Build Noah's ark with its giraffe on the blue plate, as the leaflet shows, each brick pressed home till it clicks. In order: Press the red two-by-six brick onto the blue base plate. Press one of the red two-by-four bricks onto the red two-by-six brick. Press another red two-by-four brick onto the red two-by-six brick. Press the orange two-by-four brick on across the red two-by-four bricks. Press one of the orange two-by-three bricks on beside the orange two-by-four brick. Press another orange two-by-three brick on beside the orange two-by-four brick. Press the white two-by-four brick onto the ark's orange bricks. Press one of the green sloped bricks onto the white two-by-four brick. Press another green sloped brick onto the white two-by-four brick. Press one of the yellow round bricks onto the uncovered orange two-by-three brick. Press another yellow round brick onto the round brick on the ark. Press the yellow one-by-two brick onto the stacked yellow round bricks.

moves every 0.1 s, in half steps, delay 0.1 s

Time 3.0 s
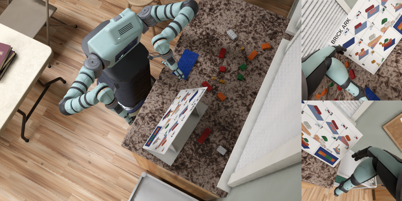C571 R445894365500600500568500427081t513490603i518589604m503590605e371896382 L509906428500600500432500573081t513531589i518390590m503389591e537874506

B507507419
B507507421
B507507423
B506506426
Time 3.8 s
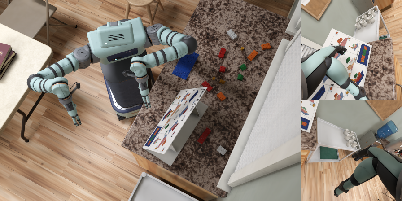C571 R389894368500600500529500404081t513490603i518589604m503590605e328896418 L474906397500600500471500596081t513531589i518390590m503389591e532874452

B504504447
B504504452
B504504457
L502498502 B503504463
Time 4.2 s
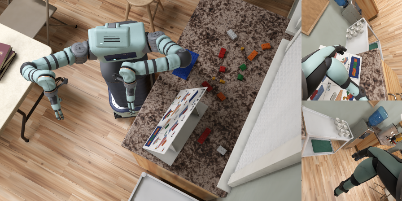C571 R366894377500600500510500401081t513490603i518589604m503590605e317896435 L455906389500600500490500599081t513531589i518390590m503389591e524874434

B502503470
B502502477
B502501483
B501501490
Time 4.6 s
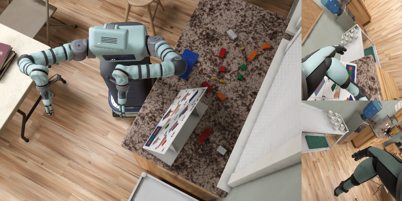C571 R356894383500600500500500400081t513490603i518589604m503590605e313896446 L445906386500600500500500600081t513531589i518390590m503389591e518874424

hold
hold
hold
hold
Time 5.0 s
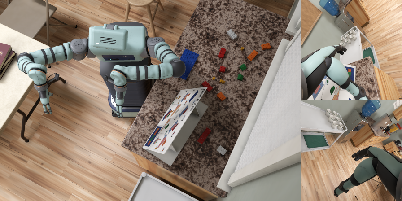C571 R354894384500600500498500400081t513490603i518589604m503590605e312896447 L443906386500600500501500600081t513531589i518390590m503389591e517874423

hold
L504496501i500502501m500501500
L520484497500504500500t500496504i500507505m500505504
L541468492500508502500
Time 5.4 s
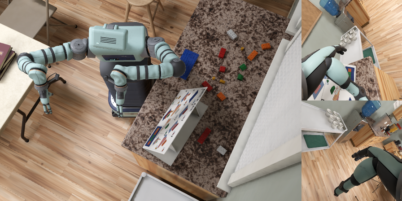C571 R354894384500600500499500400081t513490603i518589604m503590605e312896447 L444906386500600500501500600081t513531589i518390590m503389591e517874423

L565452488500510502500i500505504m500505504
L580440484500510502500t500497502m500504503
L588434483498512502500t500498502
L590434482498512502500t500497502m500501501
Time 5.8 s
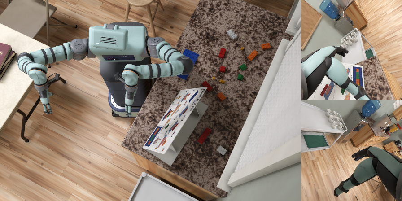C571 R354894384500600500499500400081t513490603i518589604m503590605e312896447 L456897382499600501509499600081t513527593i518397595m503395596e527876427

L590436482500512502500t500498501i500503502m500502501
L592440482500512502500t499500500i500500499m500499500
L597446483500512502500t499500500i500499499m500499500
L599452487500512502500t500500501m500499500
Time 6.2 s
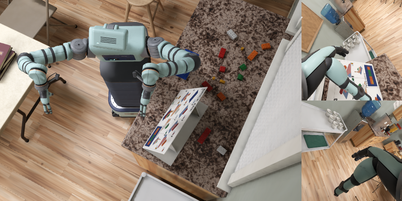C571 R354894384500600500499500400081t513490603i518589604m503590605e312896447 L479881377496600501520500598081t513525595i518398596m503397597e536879432

L602458491500512500500t501500500
L604466492500512500500
L607478496500512502500t500500499
L609488498500512502500
